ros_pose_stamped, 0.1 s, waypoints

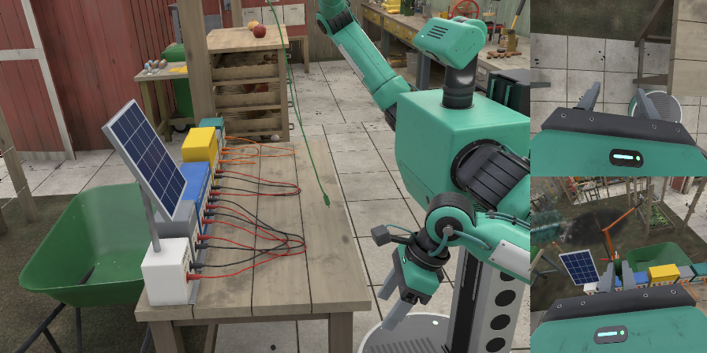R 515 -210 1552, 90 -13 -42, -13 -99 1, 13. L 397 449 1034, 41 -11 -91, -25 -97 0, 66. Base. Camera 647 1037 1610, -8 -90 -44, -99 12 -8
right_pose: {position: {x: 0.5155, y: -0.2103, z: 1.5516}, orientation: {x: 0.840, y: -0.054, z: 0.539, w: 0.041}}
right_gripper: {position: 0.0133}
left_pose: {position: {x: 0.3965, y: 0.4488, z: 1.0336}, orientation: {x: 0.968, y: -0.123, z: 0.215, w: 0.027}}
left_gripper: {position: 0.0663}
base: {forward: 0.0000, left: 0.0000, turn_left: 0.000}

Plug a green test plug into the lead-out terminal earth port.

right_pose: {position: {x: 0.4986, y: -0.2611, z: 1.5528}, orientation: {x: 0.841, y: -0.053, z: 0.537, w: 0.040}}
right_gripper: {position: 0.0000}
left_pose: {position: {x: 0.3968, y: 0.4488, z: 1.0337}, orientation: {x: 0.969, y: -0.117, z: 0.215, w: 0.028}}
base: {forward: 0.0002, left: -0.0001, turn_left: 0.001}
